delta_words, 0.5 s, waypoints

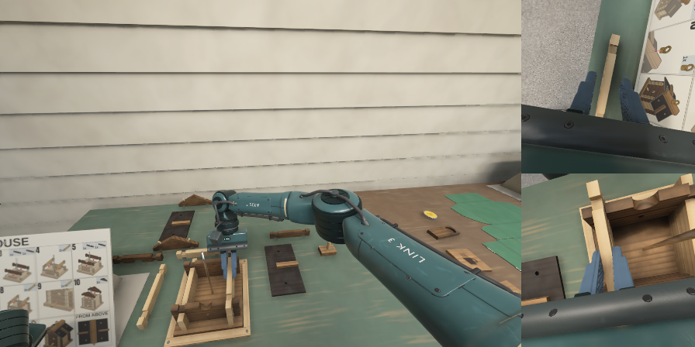R -89 499 295, 6 86 -50, -99 0 -12, 13. L -491 516 86, -50 86 -5, -11 0 99, 32. Base. Head -7 30. Camera 603, 0 49 87, 100 0 0

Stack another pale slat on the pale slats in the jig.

R down 4 away 1 tipaway 0 close 13 B500500500
